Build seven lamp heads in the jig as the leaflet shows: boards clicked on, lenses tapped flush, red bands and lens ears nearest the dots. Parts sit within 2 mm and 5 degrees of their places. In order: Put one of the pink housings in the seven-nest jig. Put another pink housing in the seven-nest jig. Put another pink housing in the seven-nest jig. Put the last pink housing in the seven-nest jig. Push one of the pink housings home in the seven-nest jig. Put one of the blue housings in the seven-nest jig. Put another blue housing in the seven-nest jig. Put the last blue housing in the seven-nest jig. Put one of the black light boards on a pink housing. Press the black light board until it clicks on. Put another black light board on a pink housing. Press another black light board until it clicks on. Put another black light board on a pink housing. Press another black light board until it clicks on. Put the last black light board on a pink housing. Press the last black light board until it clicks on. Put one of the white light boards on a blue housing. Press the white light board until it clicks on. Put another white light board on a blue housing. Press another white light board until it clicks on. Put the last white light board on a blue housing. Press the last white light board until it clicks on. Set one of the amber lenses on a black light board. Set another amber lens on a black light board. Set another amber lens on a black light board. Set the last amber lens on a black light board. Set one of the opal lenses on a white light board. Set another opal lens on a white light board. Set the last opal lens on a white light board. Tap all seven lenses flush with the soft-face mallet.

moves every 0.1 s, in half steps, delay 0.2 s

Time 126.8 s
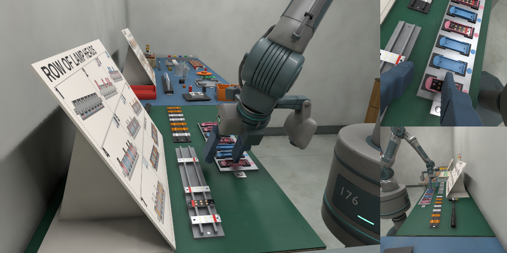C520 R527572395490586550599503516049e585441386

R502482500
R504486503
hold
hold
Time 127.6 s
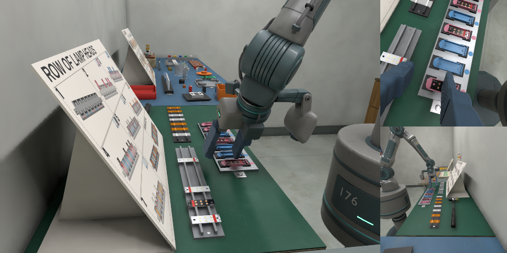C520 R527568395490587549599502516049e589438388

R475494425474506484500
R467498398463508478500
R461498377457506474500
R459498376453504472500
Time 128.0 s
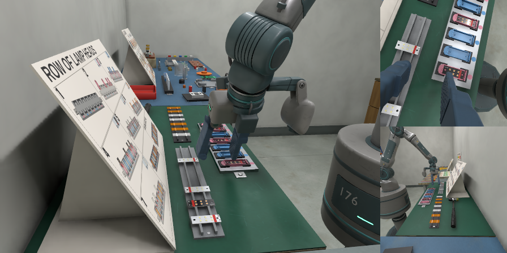C520 R522566381501594534599494512054e585440387

R466500390458502475500
R472504413468502481500
R485512446479502488500
R494518475
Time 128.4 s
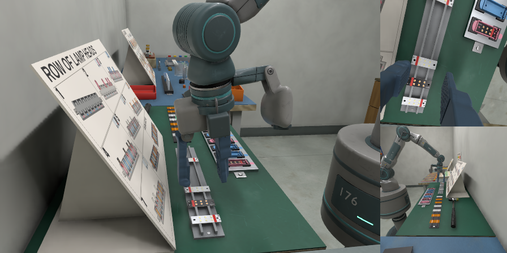C520 R514566358519598508597480513054e575449383

R500512494
hold
hold
hold
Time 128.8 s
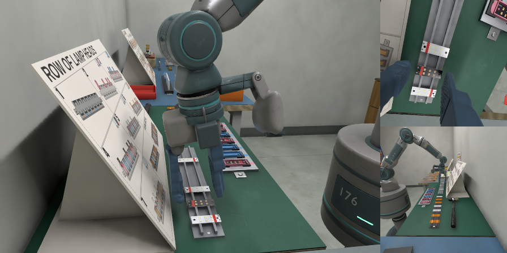C520 R513569355521598504597479514054e572451383

R502508502498500500500
R502518502
R502524500
R502520500
R502512500
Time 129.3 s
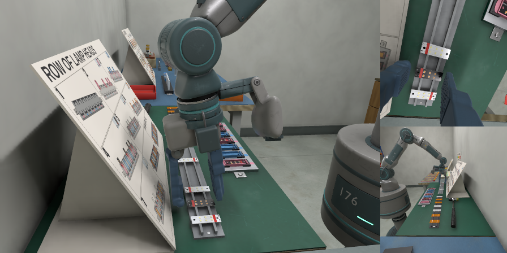C520 R513572355521598503597479514054e571452383

hold
hold
R502498500500500500490
hold
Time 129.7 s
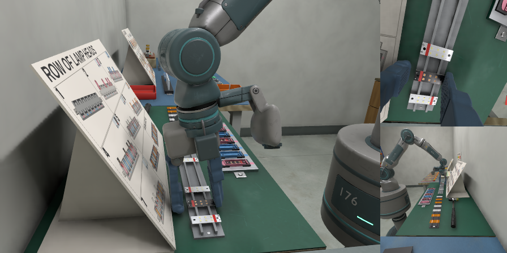C520 R513574355521598503597479514054e570453382

hold
hold
R502496500
R502490500
R502486500
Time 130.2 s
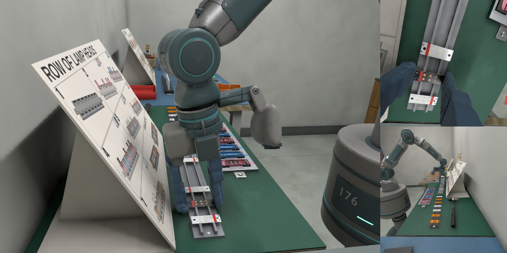C520 R513574355521598503597479514046e570453382

R502484502
R502484502
hold
hold
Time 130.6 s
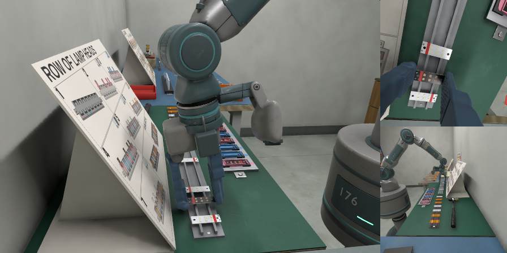C520 R513572355521598503597479514046e571452382

hold
R502484500
R502472504500506502500
R501474516500530502500
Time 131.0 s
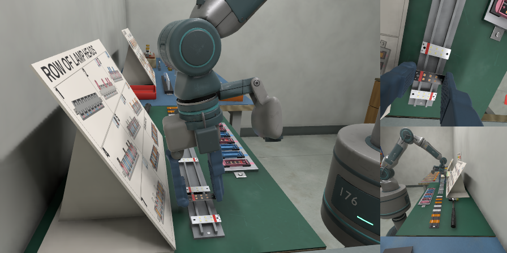C520 R513571355521598503597478514046e571452383

R502488534500556502500
R501498558500584502500
R501498583501606504500
R501496613501616504500
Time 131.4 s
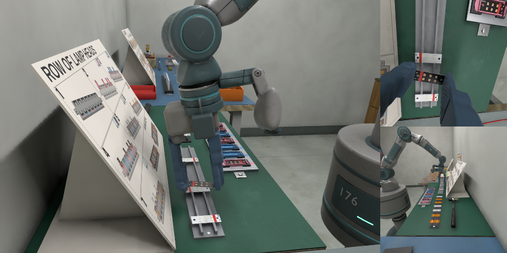C520 R513568361519598496596480478046e574448388

R503496633501616502500
R502498657501614502500
R503498672504614501500
R503496681506616501500
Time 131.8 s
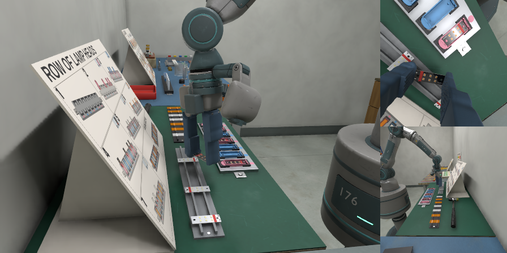C520 R514568383511598485557482420046e578443400

R502498679506616499500
R502498672506614500500
R503498660506614499500
R502496637507616497500
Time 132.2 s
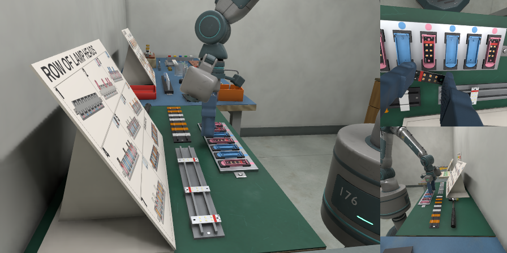C520 R514568420498599484478484404046e583439416

R501498613508614497500
R500498583506606497500
R502498560504592498500
R501504535503562497500
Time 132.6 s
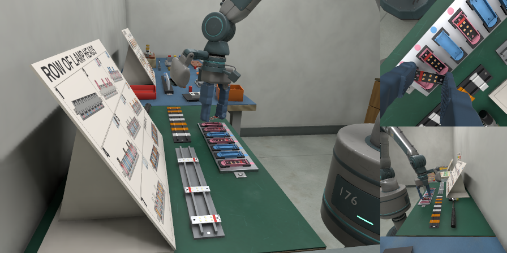C520 R514568449490599494410488458046e586439428

R501512515504530499500
R499520504
R502522500502502500500
R502516498
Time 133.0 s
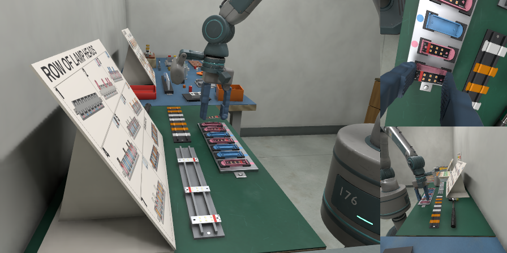C520 R514570453490600498401490487046e585440429

R502506498
hold
hold
hold
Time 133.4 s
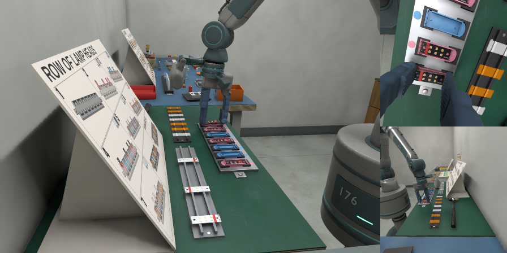C520 R514573453491600498401490487046e583441430

hold
R502496500500500502503
hold
R502488498500500500500
R502474498
R502472498
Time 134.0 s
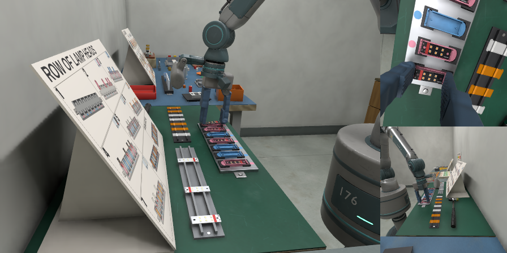C520 R514573454490599498401490487049e583441430

R502482500
hold
hold
hold
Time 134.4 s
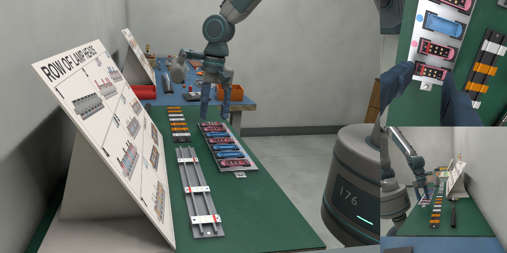C520 R514569454490600498401490487049e585440429

R510498497488500495500
R518500496473498487500
R529502495450496479500
R535500490434494475500
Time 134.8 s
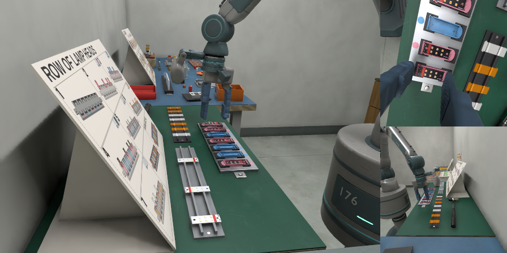C520 R515569453493600493401492487049e585440430

R531498492440494479500
R523500493458494484500
R513508494479496491500
R507518495
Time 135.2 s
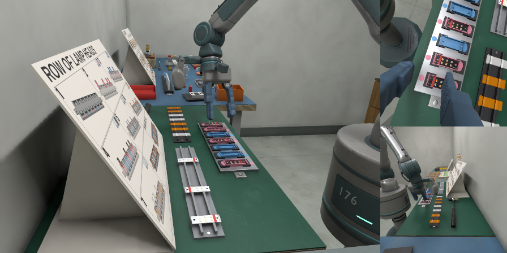C520 R520569452508589456401502485049e579448442

R504524499498500500500
R504526499
R504528499
R504522499
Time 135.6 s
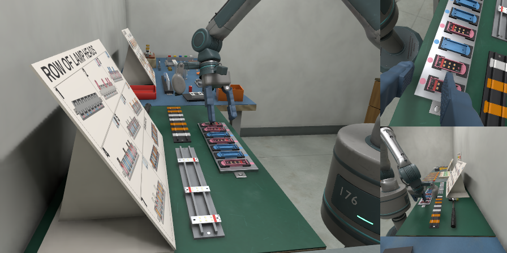C520 R521571451511586451401503483049e575453446

R504506499
R504490499
R504488499
hold
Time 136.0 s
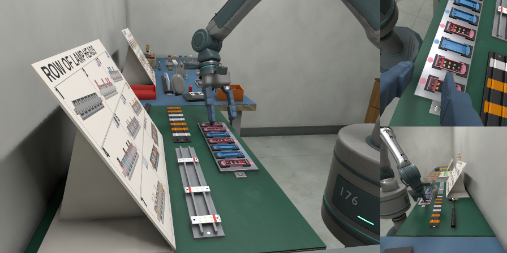C520 R521571452511586450401503483049e575453446

hold
hold
R496494501513502506500
R487492504528504513500
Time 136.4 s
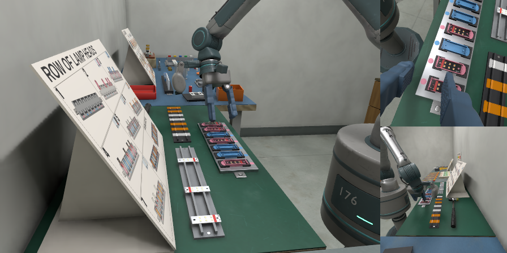C520 R521570451511586451401504483049e576452446

R477490504549506520500
R469492507565506526500
R471490506559504526500
R479490503542500519500
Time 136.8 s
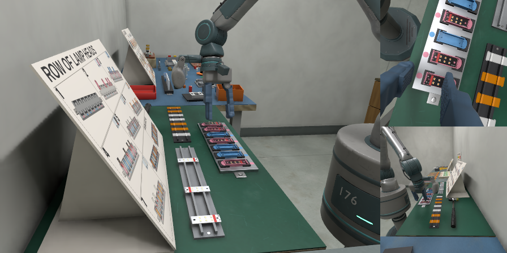C520 R518570452501596473401498487049e580446439

R490494503521500510500
hold
hold
hold
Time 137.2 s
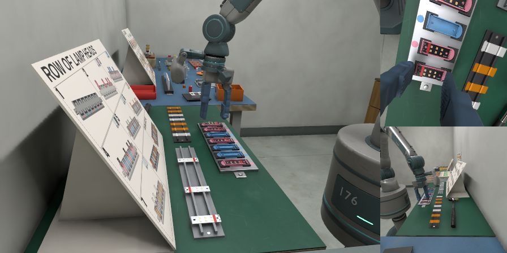C520 R514569453490599498402489486049e585440429

hold
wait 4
R513498511509500495500
R522498522515500489500
R529498531522502486500
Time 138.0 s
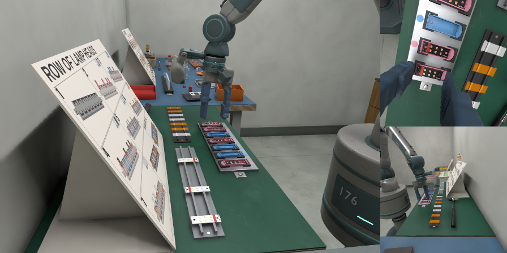C520 R514569453490599498402490486049e586439429

R530498536522502484500
R521500525515502490500
R508502511509500495500
R504506503
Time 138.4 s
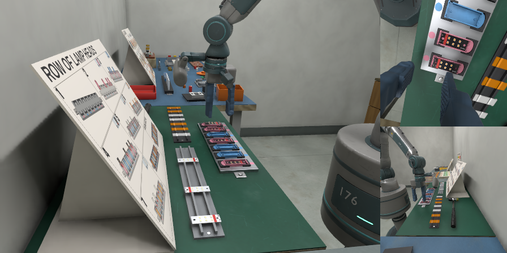C520 R519569460500599512401502486049e585440428

R502510500
R502510498
R502508498
R502504498
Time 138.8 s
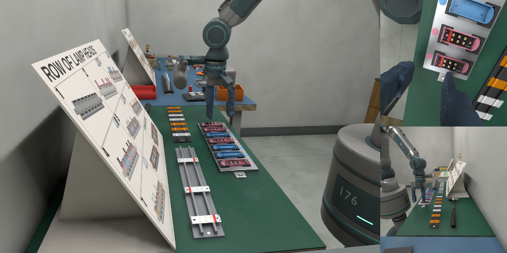C520 R519571461501599514401503486049e584440428

R504502499
hold
R503498496
hold
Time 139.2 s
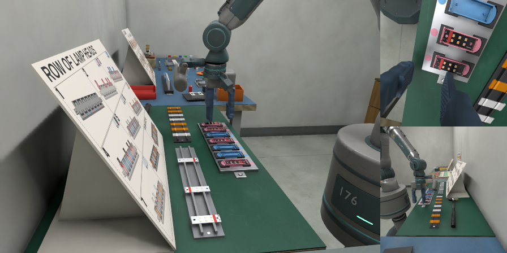C520 R520572461501599514401503486049e583441428

R503496496
R503496496
hold
R502498500
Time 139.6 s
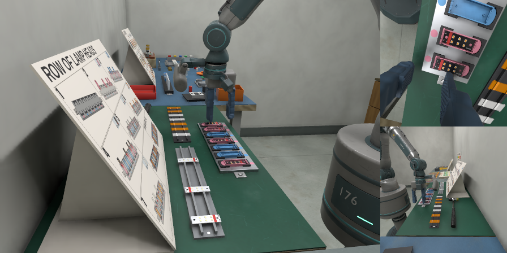C520 R520572460501599514401503486049e583441428

R502496502
R502490502
R500484498498500502500
R492484485491500507500
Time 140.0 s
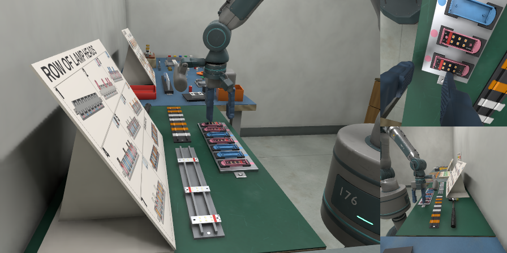C520 R519572460501599514401503486049e583441428

R482486471484500512500
R475488466480498515500
R476490467478498515500
R484492480485500510500
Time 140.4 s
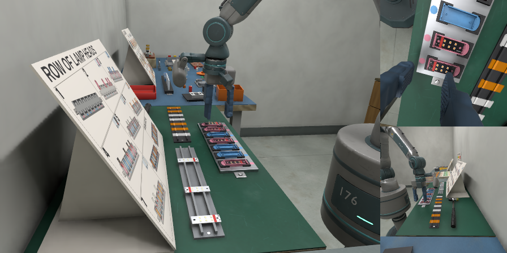C520 R516569456494600505401495485049e585440428

hold
hold
hold
R510498497488500495500
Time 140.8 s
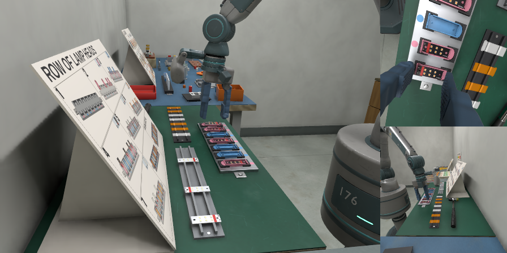C520 R514569453490599498402490486049e586439429

R519500496473500487500
R529502495452498479500
R535502492437494473500
R529498492440494477500
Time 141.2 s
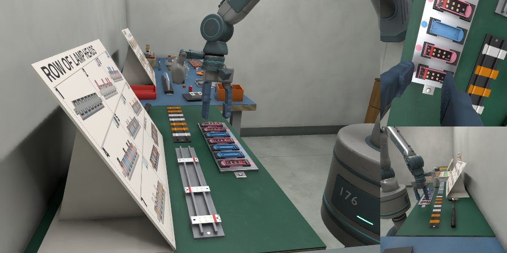C520 R517569452498598481401496487049e583443434

R521500493458496484500
R515508494477498492500
R509518495
R504524499
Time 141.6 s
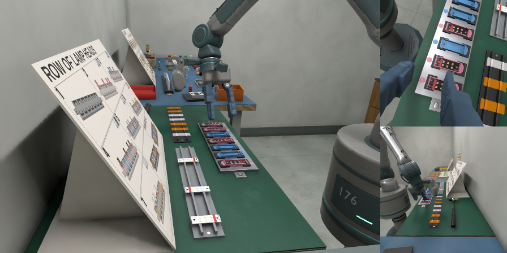C520 R521570451511587451401503484049e576452445

R502526500
R502526500
R502522498
R502506498
